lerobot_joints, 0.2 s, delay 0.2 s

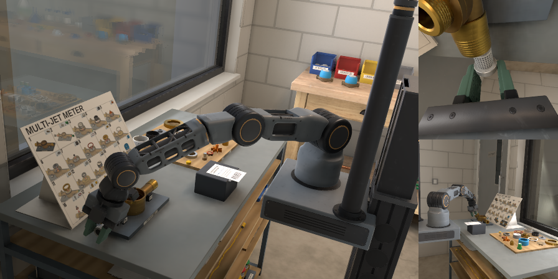R joints -50 75 37 -6 50 140, 521 520 43, 26 18 -95, -96 -3 -27, 29. Torso joints 523. Base. Camera -28 1240 694, 32 -86 -38, -92 -39 10
{"j1.pos": -49.7, "j2.pos": 74.8, "j3.pos": 37.2, "j4.pos": -6.3, "j5.pos": 50.0, "j6.pos": 139.8, "grip.pos": 30, "t1.pos": 523.0, "forward.pos": 0.0, "left.pos": 0.0, "turn_left.pos": 0.0}

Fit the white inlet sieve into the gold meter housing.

{"j1.pos": -48.9, "j2.pos": 71.7, "j3.pos": 43.4, "j4.pos": -6.2, "j5.pos": 46.8, "j6.pos": 139.3, "grip.pos": 21, "t1.pos": 523.0, "forward.pos": 0.0, "left.pos": 0.0, "turn_left.pos": 0.1}
